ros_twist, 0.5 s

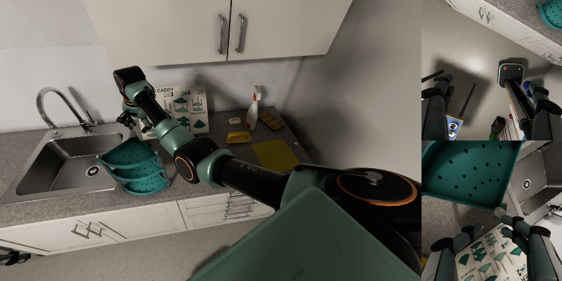R 701 -50 308, 24 14 -96, 74 61 28, 32, tips 0 -25 145, 12 24 146, -12 24 146. L 380 353 348, 0 0 -100, 0 -100 0, 126, tips 0 75 145, 12 -74 147, -12 -74 147. Base. Head -32 48. Camera 122 -39 784, 57 -36 -74, -53 -85 0

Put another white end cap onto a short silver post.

right_twist: {linear: {x: -0.082, y: -0.200, z: -0.046}, angular: {x: -0.14, y: -0.02, z: -0.04}}
right_gripper: {position: 0.032}
right_thumb: {thumb_x: 0.000, thumb_y: 0.000, thumb_z: 0.000}
right_index: {index_x: 0.000, index_y: 0.000, index_z: 0.000}
right_middle: {middle_x: 0.000, middle_y: 0.000, middle_z: 0.000}
left_twist: {linear: {x: 0.000, y: -0.001, z: 0.000}, angular: {x: 0.00, y: 0.00, z: 0.00}}
left_gripper: {position: 0.126}
left_thumb: {thumb_x: 0.000, thumb_y: 0.000, thumb_z: 0.000}
left_index: {index_x: 0.000, index_y: 0.000, index_z: 0.000}
left_middle: {middle_x: 0.000, middle_y: 0.000, middle_z: 0.000}
cmd_vel: {linear: {x: 0.000, y: 0.000}, angular: {z: 0.000}}
head: {pan: 0.00, tilt: 0.00}
